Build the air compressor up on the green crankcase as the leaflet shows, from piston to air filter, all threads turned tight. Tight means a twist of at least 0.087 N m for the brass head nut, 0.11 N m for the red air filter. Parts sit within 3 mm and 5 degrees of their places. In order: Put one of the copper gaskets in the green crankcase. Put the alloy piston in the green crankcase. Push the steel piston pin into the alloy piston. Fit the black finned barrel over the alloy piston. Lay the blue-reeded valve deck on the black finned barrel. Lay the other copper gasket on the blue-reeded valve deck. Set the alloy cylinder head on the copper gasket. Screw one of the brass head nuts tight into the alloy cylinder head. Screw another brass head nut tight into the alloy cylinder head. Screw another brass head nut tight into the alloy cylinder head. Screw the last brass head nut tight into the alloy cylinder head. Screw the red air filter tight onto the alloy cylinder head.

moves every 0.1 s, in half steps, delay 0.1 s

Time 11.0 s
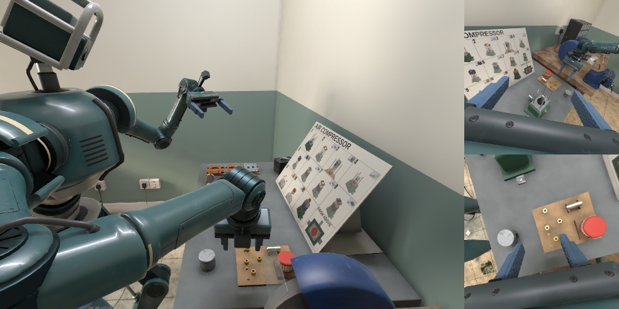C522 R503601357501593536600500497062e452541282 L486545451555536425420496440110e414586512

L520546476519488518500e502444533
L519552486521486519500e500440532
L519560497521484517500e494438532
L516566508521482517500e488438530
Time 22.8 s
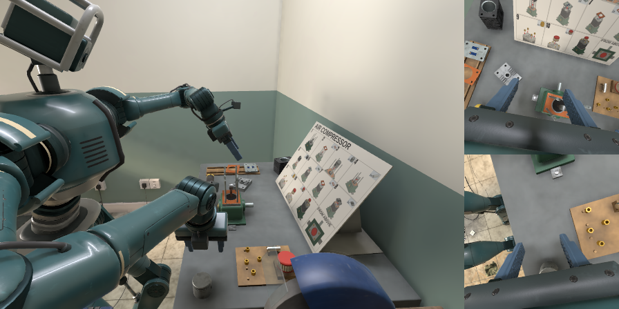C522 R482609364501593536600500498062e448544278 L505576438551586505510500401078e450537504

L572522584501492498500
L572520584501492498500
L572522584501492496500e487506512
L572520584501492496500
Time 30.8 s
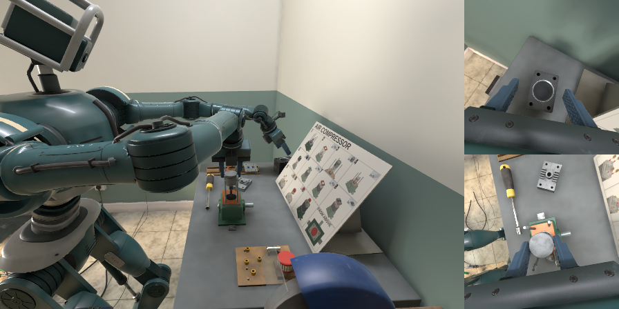C522 R497586418498593536600500505041e474532326 L558598499555582518531500405078e454549500

R500502500
R500506500
R500510500
R500510500
R500510500
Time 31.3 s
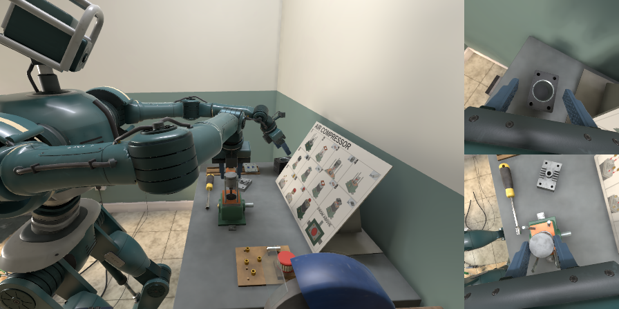C522 R497587418498593536600500505041e474532326 L558598499555582518531500405078e454549500

R500510500
R500510500
R500510500
R500510500
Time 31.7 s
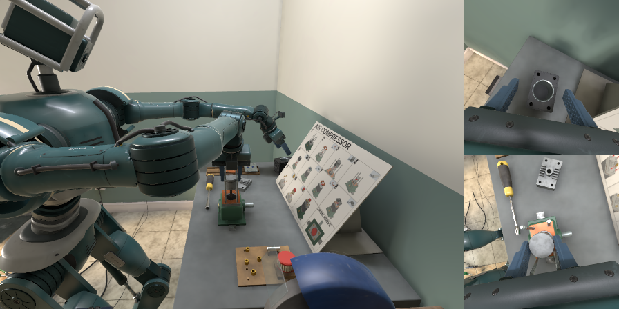C522 R497590418498593536600500505041e475534327 L558598499555582518531500405078e454549500

R500510500
R500510500
R500510500
R498510499
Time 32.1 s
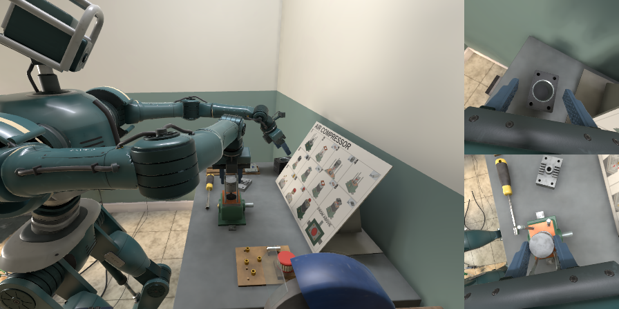C522 R497592418498593536600500505041e475535327 L558598499555582518531500405078e454549500

R498510499
R498508499
hold
hold
R500500500500500500500
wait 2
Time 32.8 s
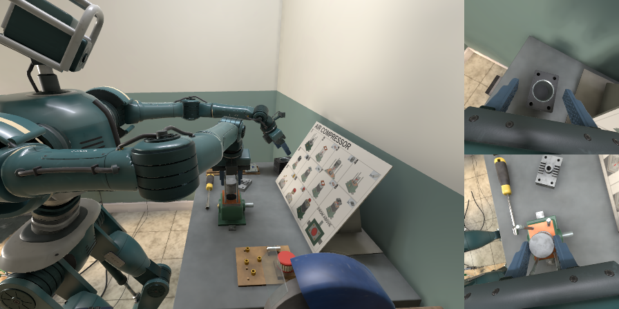C522 R497593418499593536600499505041e475535326 L558598499555582518531500405078e454549500

hold
R500500500500500500515
hold
hold
hold
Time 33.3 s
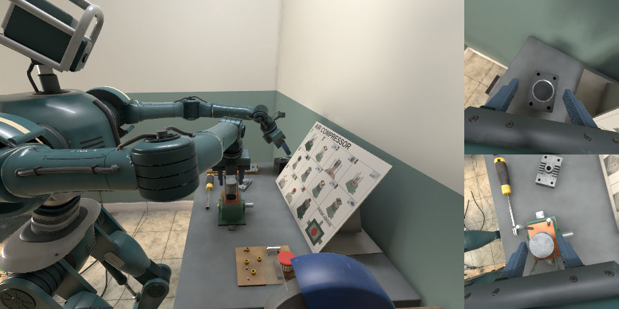C522 R497593418499593536600499505055e475535326 L558598499555582518531500405078e454549500

R500494500
R500478500499500502500
R501456498
R502434494500504500500
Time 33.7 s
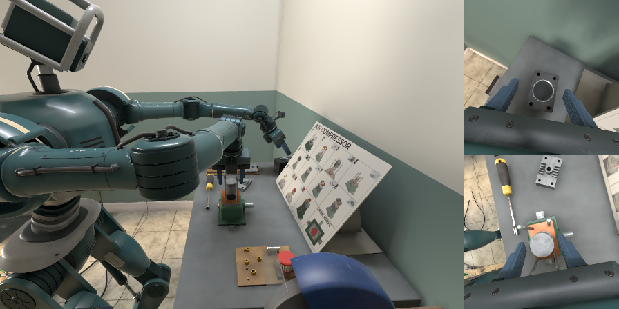C522 R497590418498593536600500505056e475533326 L558598499555582518531500405078e454549500

R507424488503512499466
R513432477504520500500
R521450463506530500500
R530466452509540499500 L500500500
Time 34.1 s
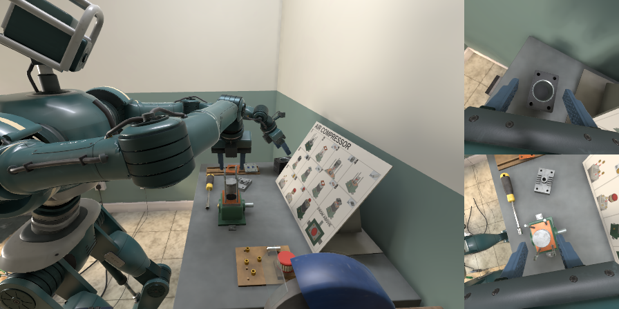C522 R498577415502593538600500497046e473528323 L558598499555582518531500405078e454549500

R534484442512548498500
R538502436512554496500
R538514436513558494500
R538524437511558494500e476496447
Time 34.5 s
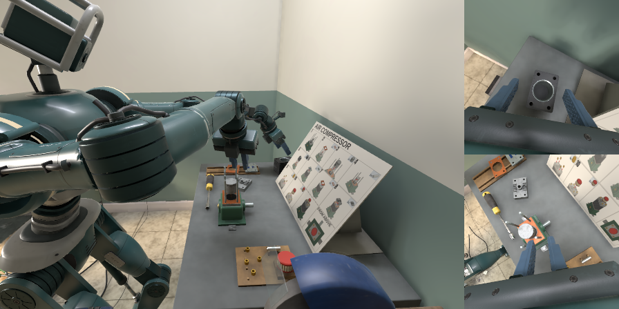C522 R506573402520589542591500458022e468526307 L558598499555582518531500405078e454549500

R534536442509558493500e479498460
R530548445510558491500
R529556447508558490500
R529560449508560490500
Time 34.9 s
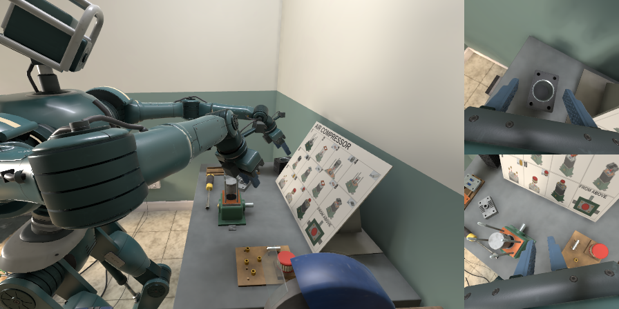C522 R514581389542583536565500424022e464527299 L558598499555582518531500405078e454549500

R526562450506560490500
R527562448505560487500
R527560448503556486500
R521562457503548488500e512536513
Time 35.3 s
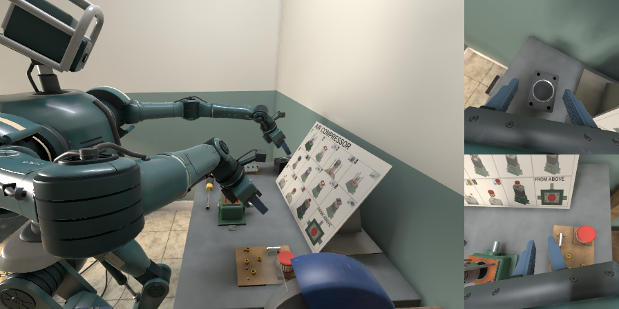C522 R520595378561578517526500404022e465535299 L558598499555582518531500405078e454549500

R515558467501536492500
R507548481500520496500
R501534492
R501518498
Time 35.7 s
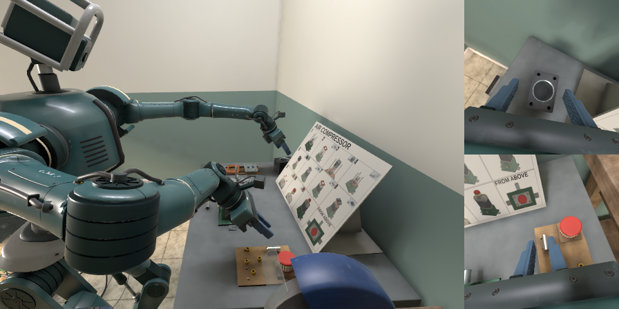C522 R522606373567574503505500400022e467541302 L558598499555582518531500405078e454549500

hold
hold
R506514500
R513528501
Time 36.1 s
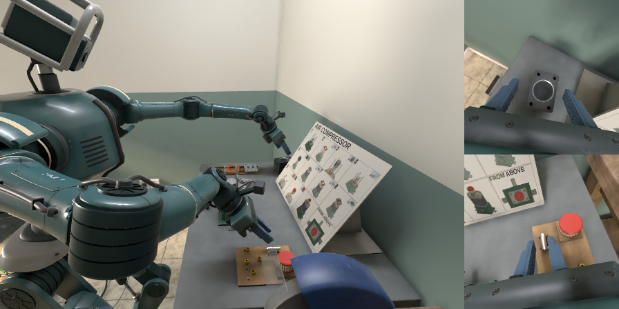C522 R523607372567574503505500400022e467542302 L558598499555582518531500405078e454549500

R515536500
R513534501
R506530500
R502524501e503508508
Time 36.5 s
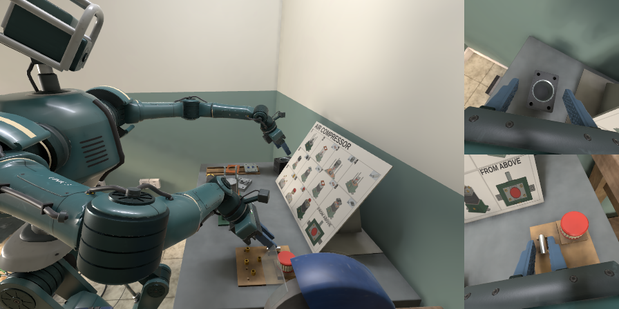C522 R526615373567575503505500400022e468547304 L558598499555582518531500405078e454549500

R500514500
hold
hold
R500500500500500500486
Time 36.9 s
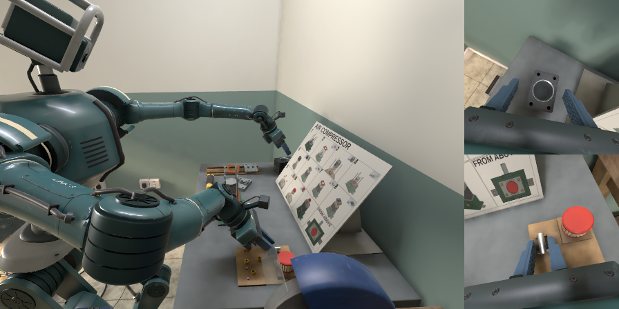C522 R526617373567574504505500400022e468547304 L558598499555582518531500405078e454549500

hold
hold
hold
hold
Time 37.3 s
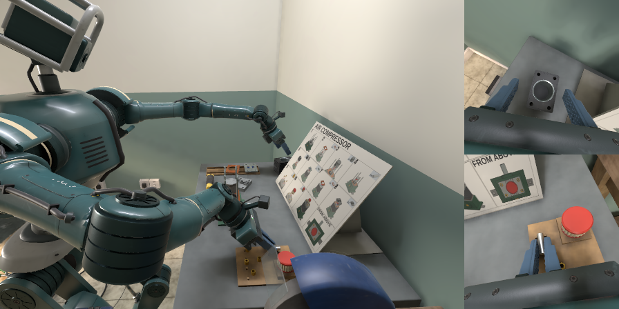C522 R526617373567574503505500400011e468547305 L558598499555582518531500405078e454549500

hold
R500500500500500500497
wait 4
R498478499
R496456500
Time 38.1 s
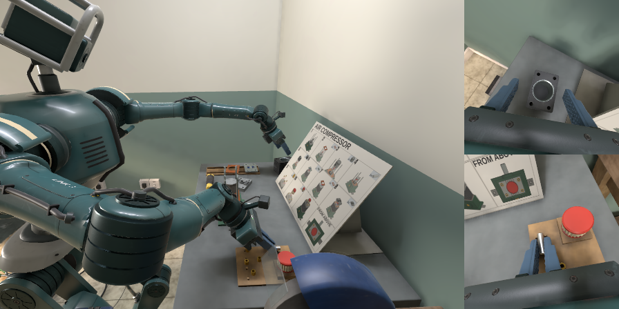C522 R526617373567574503505500400011e468547305 L558598499555582518531500405078e454549500

R488436508
R474434518
R454440529e503464508
R438456538
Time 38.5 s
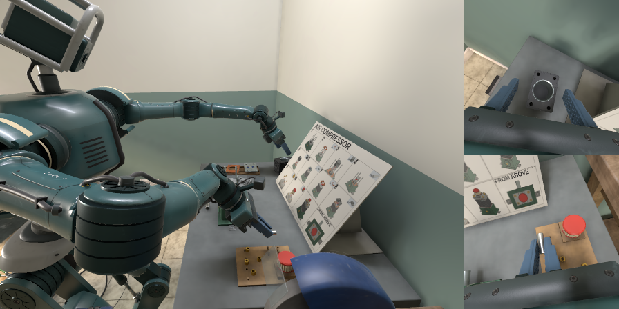C522 R521604375567574504505500400011e468542303 L558598499555582518531500405078e454549500

R423472549
R412484553
R407490556e521500560
R410488559e523494573
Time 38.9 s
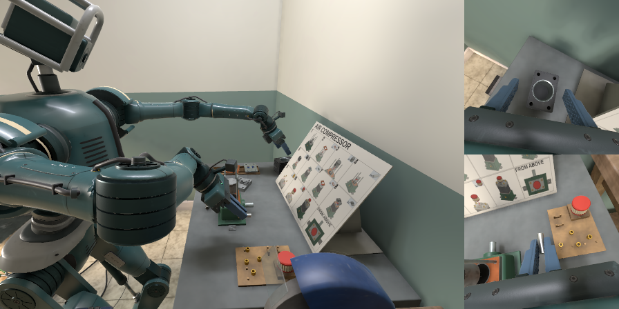C522 R502598387567574503505500400011e472538312 L558598499554582518531500405078e454549500

R415486568
R425486576
R435486582
R447484586
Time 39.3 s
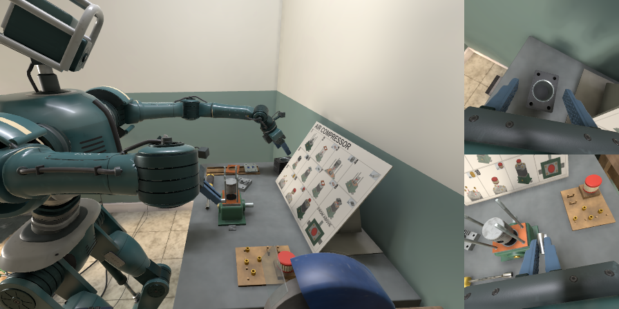C522 R485595402567574503505500400011e476539332 L558598499555582518531500405078e454549500

R458486578
R471490564
R491500539
R509508521e498498516
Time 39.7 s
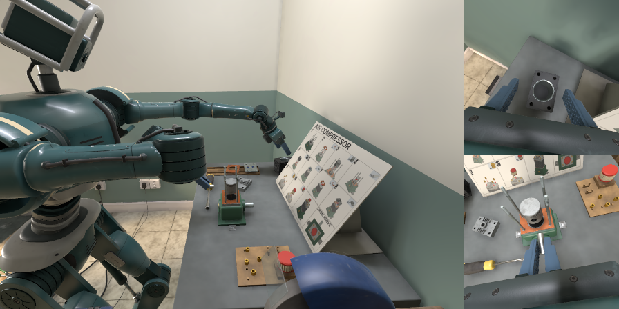C522 R478593416567574503505500400011e475540348 L558598499555582518531500405078e454549500

R512508507
hold
hold
R514502497500496500500
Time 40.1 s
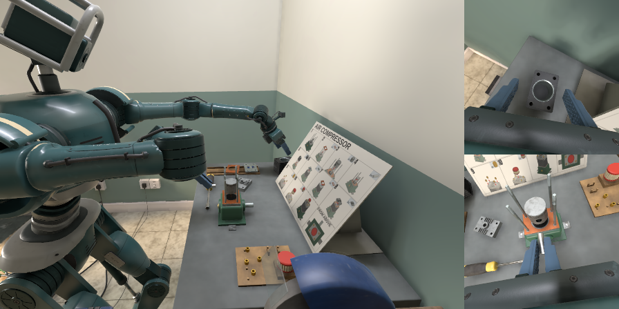C522 R480594417567574503505500400011e475539348 L558598499555582518531500405078e454549500

R529504497500494500500
R533502498
R525500501500498500500
R514500501
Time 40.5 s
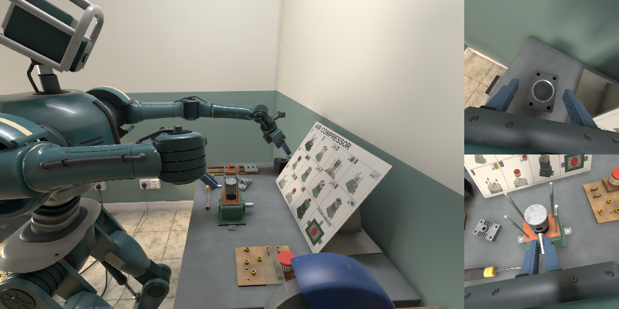C522 R485595417567574505508500400011e475539345 L558598499555582518531500405078e454549500

hold
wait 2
R502500501
R506500500
R511500500
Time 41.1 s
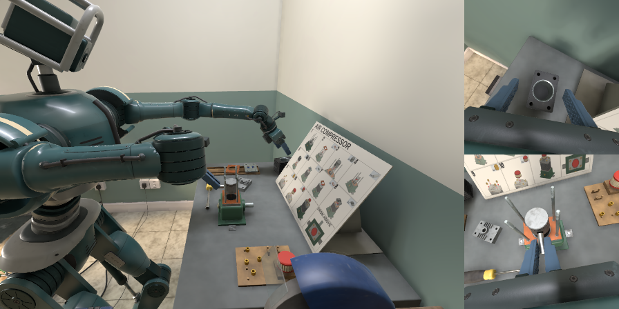C522 R487595417567574505508500400011e476539344 L558598499555582518531500405078e454549500

R511500500
R511500500
R510500502
R510500502
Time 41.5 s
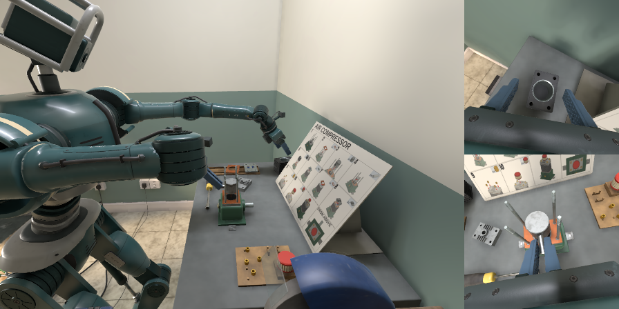C522 R489595417567574505508500400011e476539344 L558598499555582518531500405078e454549500

hold
hold
hold
R500500500500500500509
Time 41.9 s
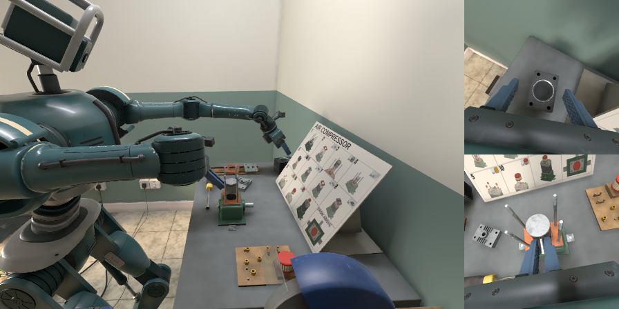C522 R490595417567574505508500400011e476539344 L558598499555582518531500405078e454549500

hold
hold
hold
R492504499
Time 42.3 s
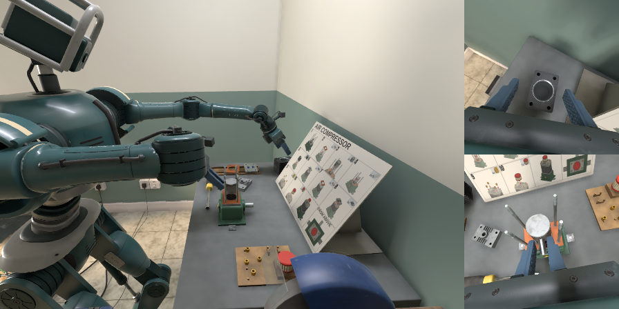C522 R490595417567574505508500400020e476539344 L558598499555582518531500405078e454549500

R477512497
R467518498
R465518497
R475514499
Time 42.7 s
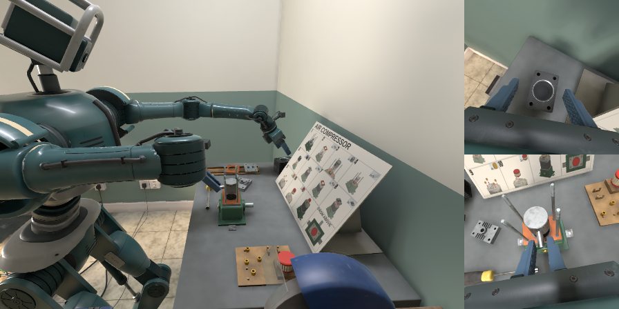C522 R486597417567574505508500400020e476541345 L558598499555582518531500405078e454549500

hold
hold
hold
R500500500500500500480
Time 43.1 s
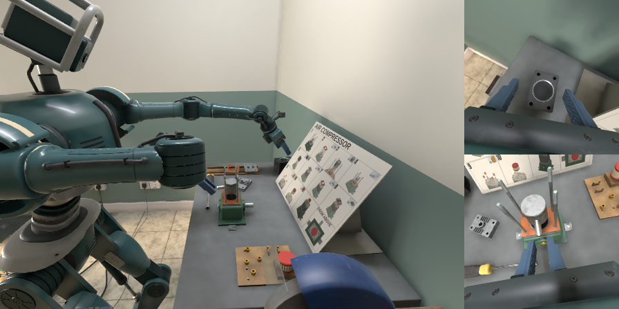C522 R483599417567574505508500400020e475542346 L558598499555582518531500405078e454549500

hold
hold
hold
hold
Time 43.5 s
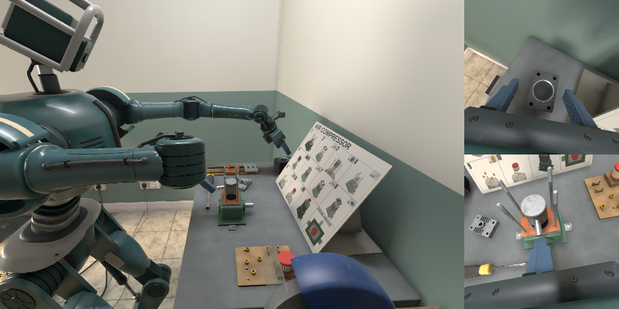C522 R483599417567574505508500400000e475542346 L558598499555582518531500405078e454549500

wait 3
R503500499
R506500500
R511498500
R511496500
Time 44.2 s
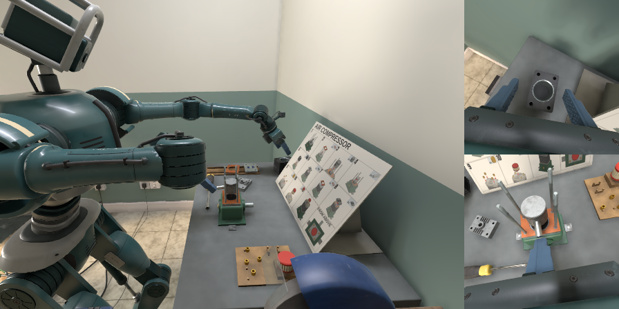C522 R484599417567574505508500400000e475542346 L558598499555582518531500405078e454549500

R510496502
R510496502
R511498500
R511498500
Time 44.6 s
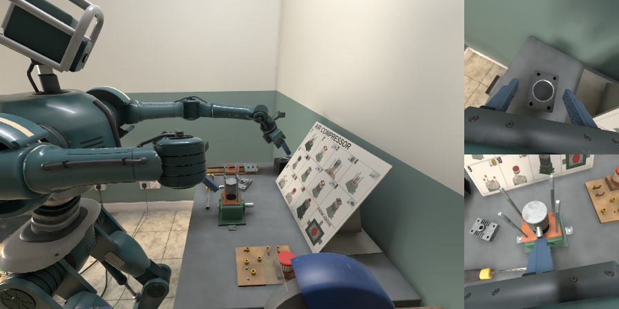C522 R486598417567574505508500400000e476541345 L558598499555582518531500405078e454549500

R511498500
R510498502
R510500502
R510500502
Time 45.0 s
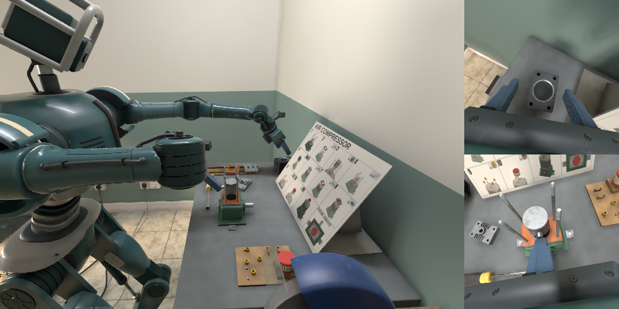C522 R488598417567574505508500400000e476541344 L558598499555582518531500405078e454549500

R511500500
R511500500
R508500501
hold
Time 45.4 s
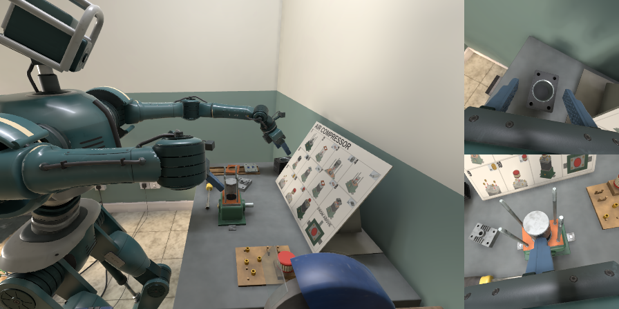C522 R490598417567574505508500400000e476541344 L558598499555582518531500405078e454549500

hold
hold
hold
R489484500 L506522496500504500500
R475468497500496500500e499476497 L512542492500506500500
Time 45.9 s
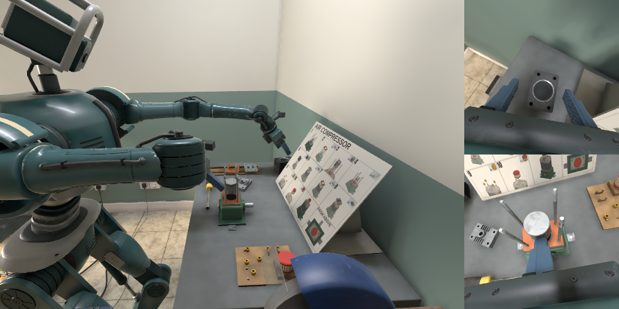C522 R490598417566575505508500400000e476541344 L558598499555582518531500405078e454549500

R466456493501488503500e500468485 L512552492
R467454485500476506522 L507548494500502500500
R480466475498460510500 L504546495
R494484467495446513500 L501542498500502500472
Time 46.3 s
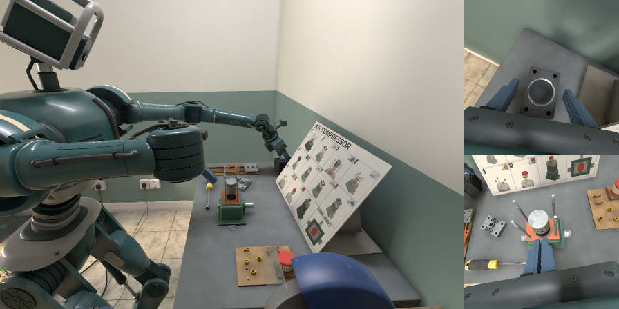C522 R484588415563576514521500402007e476535340 L560609498555582516528500404078e456553496

R510498459492432516500 L502522501
R519512452491420518500e466488368
R522516451490420515500e461488386
R523514453489428511500e466496418
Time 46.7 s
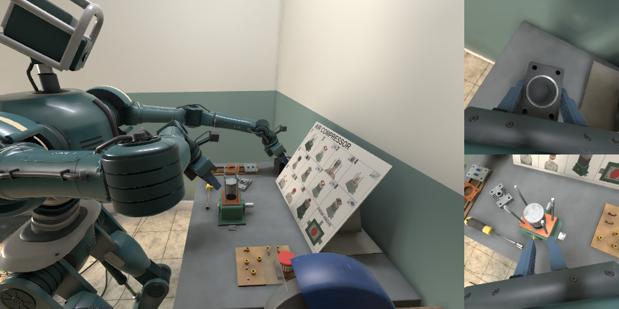C522 R486589405540584536567500426022e472532314 L560613497555582516527500404058e456556495

R523516453487430510500
R524518449486428509500 L500498500500500500492
R524518449484426507500
R526518446482422502500
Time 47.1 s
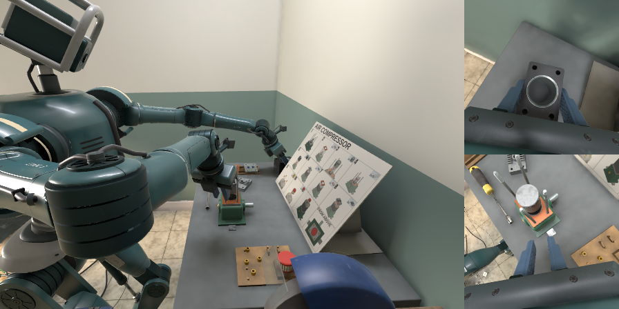C522 R491592395513590541595500469022e466533301 L560613498555582515527500404058e456556495

R529520438478418500500
R531520433477412497500
R534520430479408494500
R538522427480406490500
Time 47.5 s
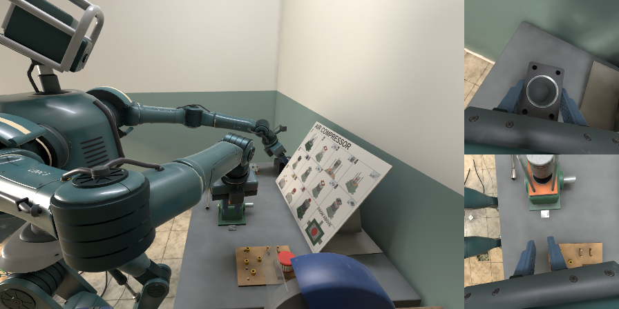C522 R498596382491596528595500530022e466537300 L560613498555582515527500404058e456556495

R540522426482406486500
R542522426483404483500e502496505
R546522428487404480500e500492500
R544522433488412480500e494498489
